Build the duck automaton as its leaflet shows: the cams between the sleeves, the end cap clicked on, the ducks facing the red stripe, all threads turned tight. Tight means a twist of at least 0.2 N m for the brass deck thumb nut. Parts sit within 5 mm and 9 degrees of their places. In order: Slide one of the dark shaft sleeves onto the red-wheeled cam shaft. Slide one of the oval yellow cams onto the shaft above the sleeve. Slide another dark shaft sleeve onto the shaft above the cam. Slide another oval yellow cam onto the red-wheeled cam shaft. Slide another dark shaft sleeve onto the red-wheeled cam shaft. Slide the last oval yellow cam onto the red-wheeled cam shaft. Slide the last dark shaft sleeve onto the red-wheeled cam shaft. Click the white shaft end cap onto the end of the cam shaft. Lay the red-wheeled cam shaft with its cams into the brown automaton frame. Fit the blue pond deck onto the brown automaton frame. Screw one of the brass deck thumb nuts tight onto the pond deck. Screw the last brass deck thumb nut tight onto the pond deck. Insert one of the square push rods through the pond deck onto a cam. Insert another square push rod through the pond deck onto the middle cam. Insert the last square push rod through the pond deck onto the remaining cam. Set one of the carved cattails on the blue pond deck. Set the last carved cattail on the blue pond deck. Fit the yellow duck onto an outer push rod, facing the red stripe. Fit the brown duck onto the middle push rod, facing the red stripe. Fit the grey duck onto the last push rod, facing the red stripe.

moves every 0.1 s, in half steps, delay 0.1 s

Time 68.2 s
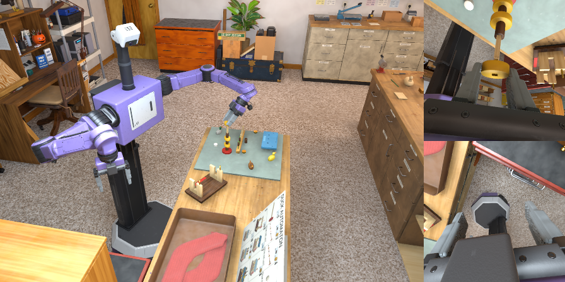C533 R405697476500600500409500458094e333675504 L515725638445580478536500407040e488679711

L500522500
L500516500
hold
hold
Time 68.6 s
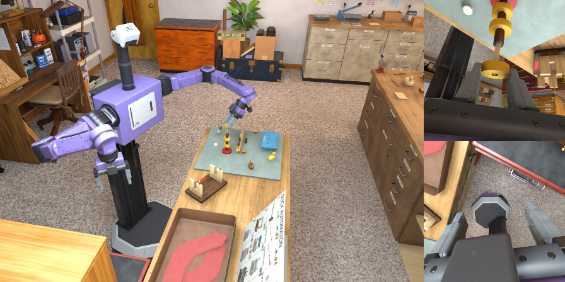C533 R405697476500600500409500458094e333675504 L515729638445581479536500407040e488680711

hold
L499522502
L499544502
L500556500
